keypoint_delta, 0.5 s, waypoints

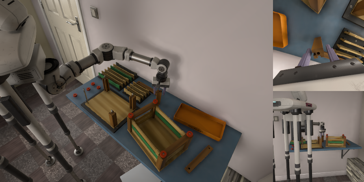R 160 775 770, 0 100 0, -99 0 12, 50. Base. Camera 873, 0 70 71, 100 -1 0

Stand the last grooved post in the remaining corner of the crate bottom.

R499513500463500505542500496 B499500500
